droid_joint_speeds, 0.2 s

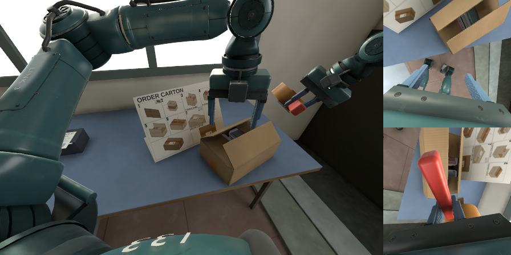R joints 93 29 -72 65 99 -83 -124, 616 -123 289, 19 45 -87, 29 83 48, 22. L joints 117 26 -91 100 114 -92 85, 407 48 321, 3 -6 -100, 16 -98 7, 90. Torso joints 337. Base. Head 23 39. Camera 109 33 526, 72 30 -63, 39 -92 0

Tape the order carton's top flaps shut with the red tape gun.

[-0.14, -0.15, 0.25, -0.57, 0.28, 0.21, 0.62, 1.00, -0.23, -0.01, -0.01, -0.16, -0.25, 0.08, -0.76, 0.18, 0.000, 0.000, 0.000, 0.00, 0.00, 0.00]
